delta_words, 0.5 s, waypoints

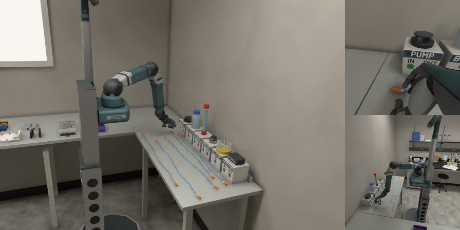R 1 844 2049, -21 81 55, 98 15 15, 18, tips 17 23 106, 17 68 108, 6 43 74. Camera 897, 1 34 94, 100 -4 0

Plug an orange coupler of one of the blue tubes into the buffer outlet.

R right 25 down 21 near 2 tipaway 5 ccw 1 tipright 8 close 3t500503501i500500500m500500500
